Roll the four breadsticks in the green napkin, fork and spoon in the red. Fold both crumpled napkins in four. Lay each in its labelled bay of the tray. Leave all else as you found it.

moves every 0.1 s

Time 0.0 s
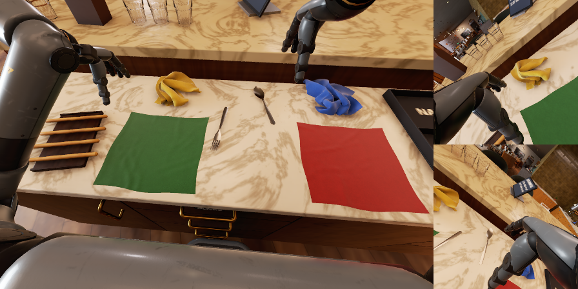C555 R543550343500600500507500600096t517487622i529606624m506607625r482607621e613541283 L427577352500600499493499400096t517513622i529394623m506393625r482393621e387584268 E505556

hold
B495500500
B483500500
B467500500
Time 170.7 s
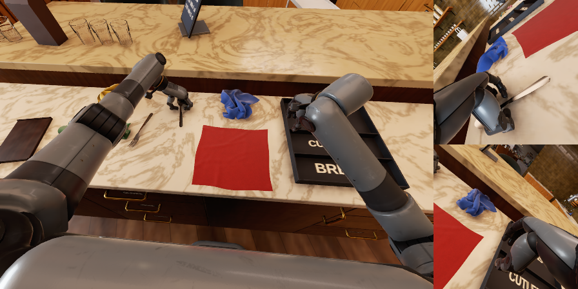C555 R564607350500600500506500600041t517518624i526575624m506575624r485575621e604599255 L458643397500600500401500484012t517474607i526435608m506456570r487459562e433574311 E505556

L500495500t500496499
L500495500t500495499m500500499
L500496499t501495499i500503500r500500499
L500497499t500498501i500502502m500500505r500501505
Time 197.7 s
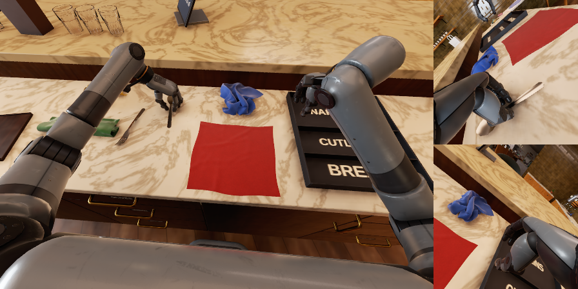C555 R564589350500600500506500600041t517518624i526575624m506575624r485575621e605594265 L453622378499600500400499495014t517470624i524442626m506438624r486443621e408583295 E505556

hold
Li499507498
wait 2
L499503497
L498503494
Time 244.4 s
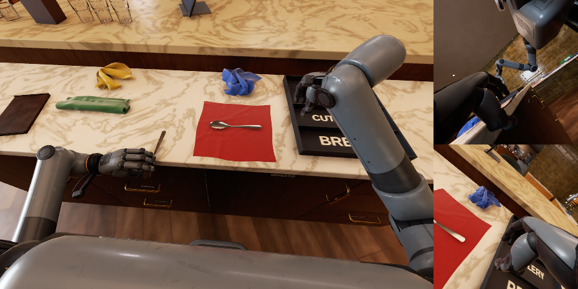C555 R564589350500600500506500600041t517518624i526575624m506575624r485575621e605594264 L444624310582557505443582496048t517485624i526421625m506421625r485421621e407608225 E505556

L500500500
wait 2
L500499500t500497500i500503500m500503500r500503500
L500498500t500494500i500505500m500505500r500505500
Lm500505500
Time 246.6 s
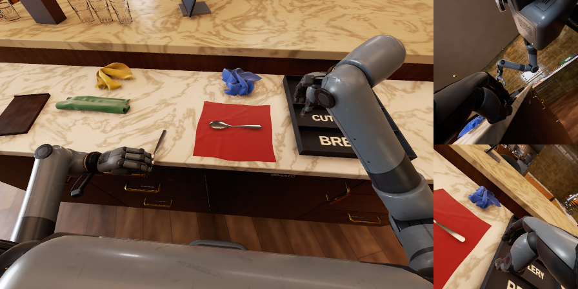C555 R564589350500600500506500600041t517518624i526575624m506575624r485575621e605594264 L444622310582557505443582497005t517462622i525441624m506439623r486438621e406608225 E505556

L500493501t502481492i499515494
L500492501
L500494500
Lm500504499
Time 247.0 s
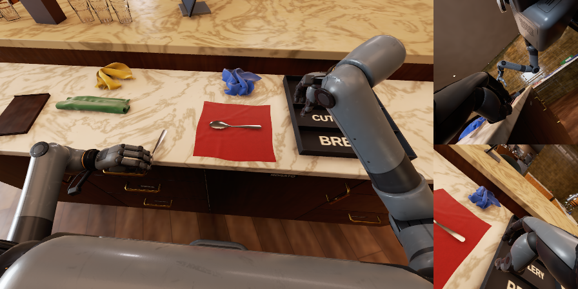C555 R564589350500600500506500600041t517518624i526575624m506575624r485575621e605594264 L444619310582557505443582497004t517461622i525441625m506440623r486440621e406607225 E505556

hold
hold
L501497501
L502493503
L503490505
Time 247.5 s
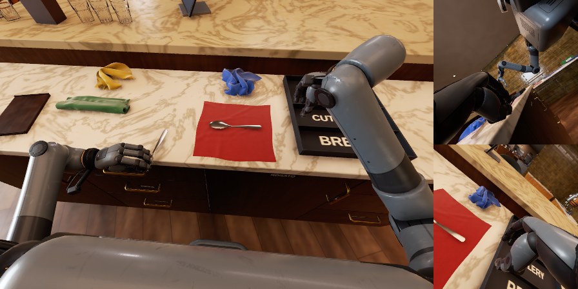C555 R564589350500600500506500600041t517518624i526575624m506575624r485575621e605594264 L445618311582557504443582497004t517461622i525441625m506440623r486440621e406607226 E505556

L504488506
L506486508
L508487509500499500500
L509489510500498500500
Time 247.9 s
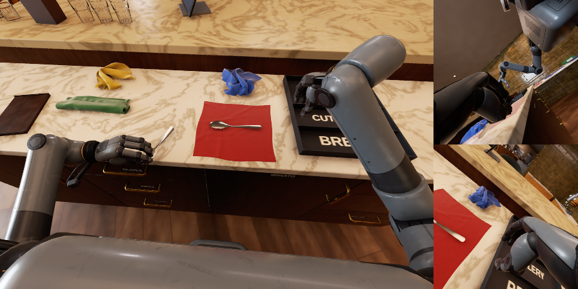C555 R564589350500600500506500600041t517518624i526575624m506575624r485575621e605594264 L447612314582557505443582496004t517461622i525441624m506440624r486442620e405608228 E505556

L510489510500496501500
L512490510500494502500
L514491510500492502500
L515493509500491503500
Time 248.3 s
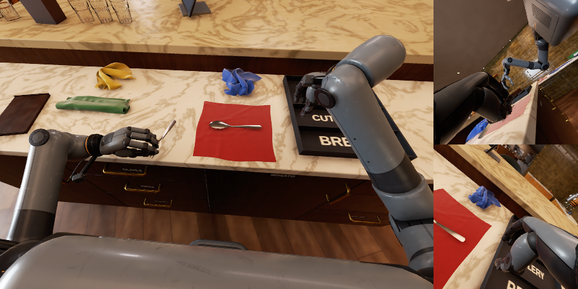C555 R564589350500600500506500600041t517518624i526575624m506575624r485575621e605594264 L452608319580559511442581491004t517461622i525441624m506440624r486442620e406608228 E505556

L514494509500491503500e501499493
L511496507501493502500t502483493i499516493m500505497e500498494
L507498505501495501500e501499496
L504499503500497501500e502501497
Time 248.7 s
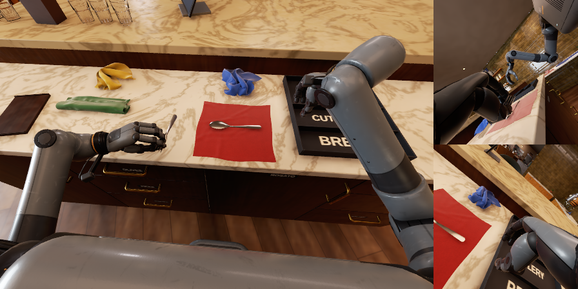C555 R564590350500600500506500600041t517518624i526575624m506575624r485575621e605594264 L457607323576562519440579485004t517461622i525442624m506440623r486442620e406608226 E505556

Le501501499
hold
hold
Le494496499
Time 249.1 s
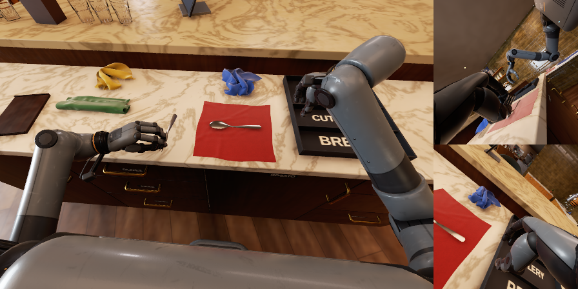C555 R564589350500600500506500600041t517518624i526575624m506575624r485575621e605594264 L457607323576562520440578484004t517461622i525442624m506440623r486442620e407608226 E505556

Le484488499
Le477483499
Le476481500
Le478480501
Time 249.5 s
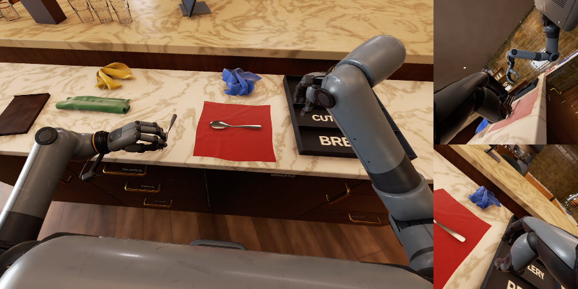C555 R564589350500600500506500600041t517518624i526575624m506575624r485575621e605594264 L457607323576562520440578484004t517461622i525442624m506440623r486442620e398601226 E505556

L504499502500498501500e484485501
L508499504500496502500e492492500
L513497507500494503500
L518496511500491504500
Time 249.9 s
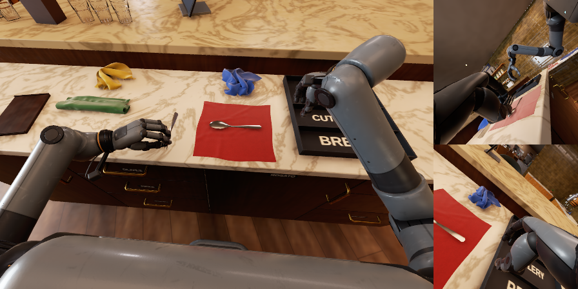C555 R564589350500600500506500600041t517518624i526575624m506575624r485575621e605594264 L460606325573565523438576480004t517461622i525442624m506440623r486442620e393597226 E505556

L523496513499489505500
L525496513499488506500
L525496514499487506500
L525496514499487506500
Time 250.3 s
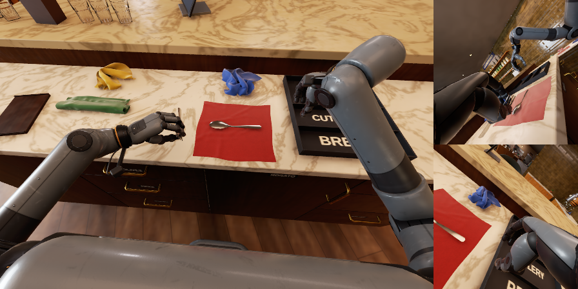C555 R564589350500600500506500600041t517518624i526575624m506575624r485575621e605594264 L471605332560572534437569466004t517461622i525442624m506440623r486442620e389592229 E505556

L523497512499488506500e483480519
L521497509500490505500t503483494e499501513
L521496508500490504500
L523497508500489505500
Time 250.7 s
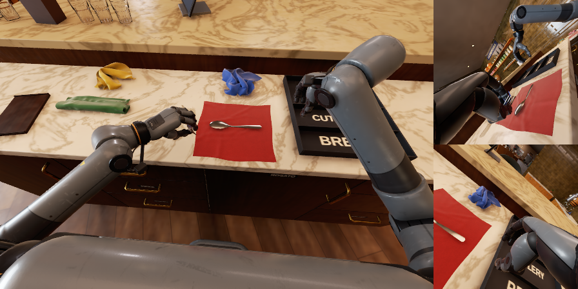C555 R564589350500600500506500600041t517518624i526575624m506575624r485575621e605594264 L480605337549577541437564455004t517462622i524442624m506440623r486442620e389593235 E505556

L524497509499487505500
L524498510498487506500
L524499509498487506500t503482493i499516494m500506498r500501500
L524499508498487506500
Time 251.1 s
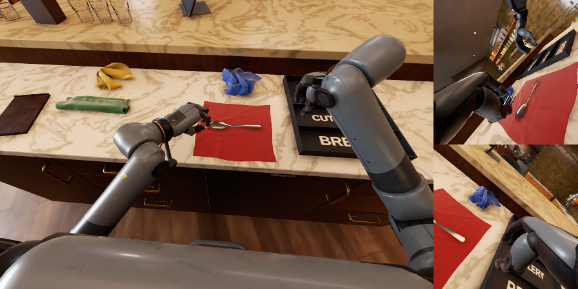C555 R564589350500600500506500600041t517518624i526575624m506575624r485575621e605594264 L490604341534582546442557442004t517462622i524442624m506440623r486442620e411612237 E505556

L524499507498487506500
L524499505498487506500
L524500504498488505500
L523500504498488505500e532506515
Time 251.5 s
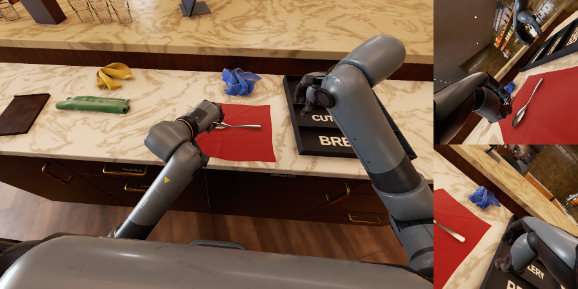C555 R564589350500600500506500600041t517518624i526575624m506575624r485575621e605594265 L499604343520586548448551431004t517462622i524443624m506440623r486442620e431620242 E505556

L523501504497488506500e524502521
L523502504497488506500e526501521
L523503504497488505500e525500522
L524504503497488505500e520498526
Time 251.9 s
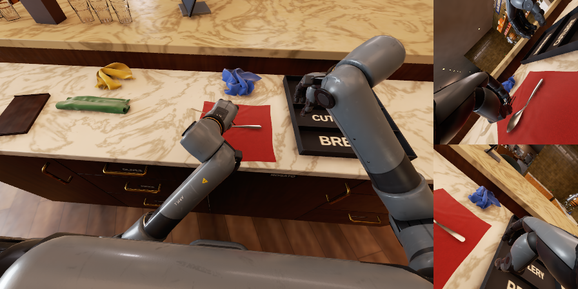C555 R564589350500600500506500600041t517518624i526575624m506575624r485575621e605594264 L508605345505589545458543420004t517462622i524443624m506440623r486442620e442620251 E505556

L523505503497488505500e518495529
L522506503497488505500e519493529
L523506503496488504500e521491529
L523506503496488504500e522489529
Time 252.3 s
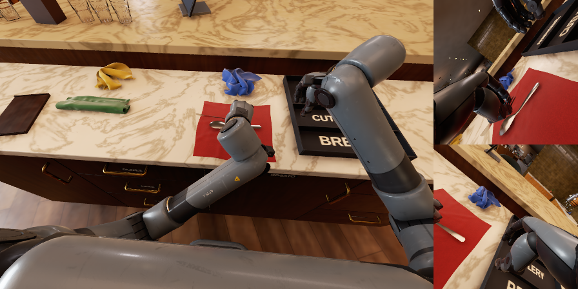C555 R564589350500600500506500600041t517518624i526575624m506575624r485575621e605594264 L519608346488591539473535410004t517462622i524443624m506440623r486442620e450618263 E505556

L523507502496488505500e523487528
L522508502496488505500e524486526
L522508502496488504500e525485523
L520507501496489503500e524484521
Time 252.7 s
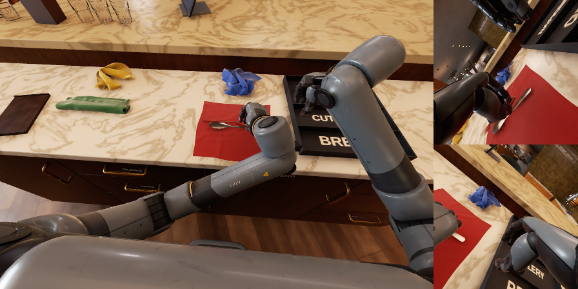C555 R564589350500600500506500600041t517518624i526575624m506575624r485575621e605594264 L528612347475592530488528405004t517462622i524443624m506440623r486442620e460612275 E505556

L518506500496490503500e521484518
L514506500497492503500e517487514
L509504500498495502500e512491509
L504501500e505495504
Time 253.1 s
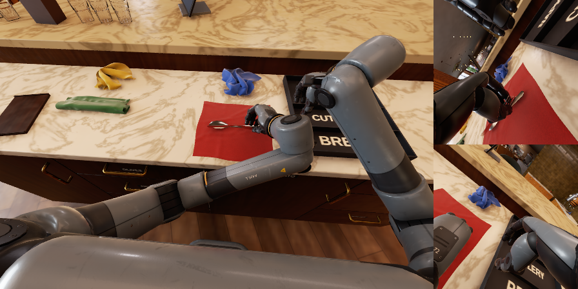C555 R564589350500600500506500600041t517518624i526575624m506575624r485575621e604594264 L533614347469592524497524403004t517462622i524443624m506440623r486442620e468606281 E505556

hold
L500500499500500500500t504482493i499516493m500506497
hold
L500500500
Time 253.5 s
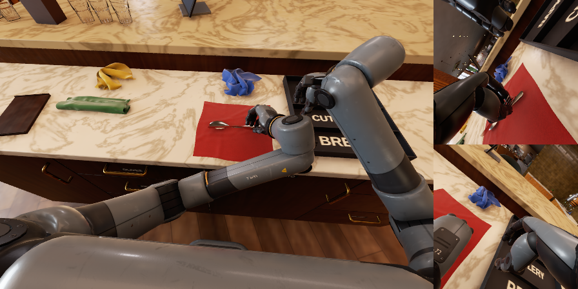C555 R564590350500600500506500600041t517518624i526575624m506575624r485575621e605594264 L533614347469592524497524403004t517462623i524443624m506441623r486443620e468606281 E505556

hold
L499502500e498500503
L500504500e496499505
L500506500e495498506
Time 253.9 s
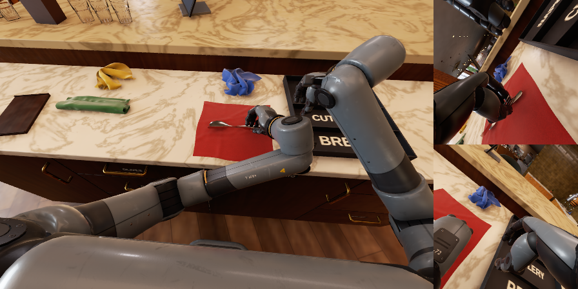C555 R564589350500600500506500600041t517518624i526575624m506575624r485575621e605594264 L533615347469592524497524403004t517462623i524443624m506441623r486443620e467605282 E505556

L500507499e495498505
L499508499e495499504
L500508499e495499504
L500506500e496498505
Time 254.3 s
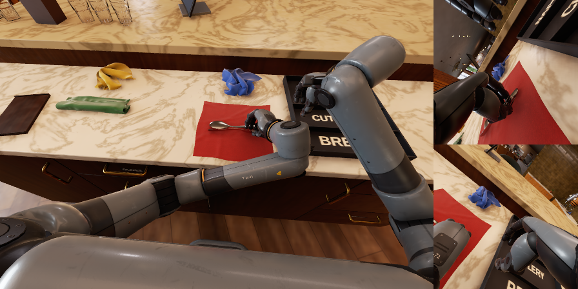C555 R564590350500600500506500600041t517518624i526575624m506575624r485575621e605594264 L533619347469592524497524403004t517462623i524443624m506441623r486443620e465605284 E505556

L500504500e496498505
Le498499503
hold
L500500500
hold
Lt502487496i499512495m500504498
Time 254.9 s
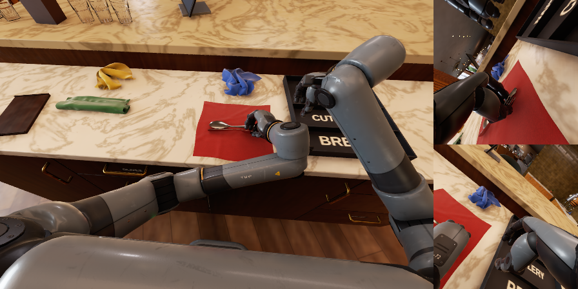C555 R564589350500600500506500600041t517518624i526575624m506575624r485575621e605594264 L533620347469592524497524403004t517462623i524443624m506441623r486443620e464604285 E505556

Lt501496499i500503499m500501500r500500501
Lt500501500i500499500m500499500r500499500
Li500498500m500498500r500498500
Lt500501500i500498500m500498500r500497500
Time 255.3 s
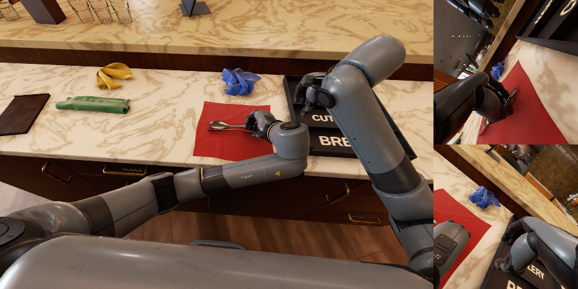C555 R564589350500600500506500600041t517518624i526575624m506575624r485575621e605594264 L533620347469592524497524403007t517464623i525441625m506440623r486442620e464604285 E505556

Lt500502500i500498500m500497500r500497500
Lt500508500i501493500m500494500r499493500
Lt500510500i501491500m500492501r499492500
Lm500495501r499493500
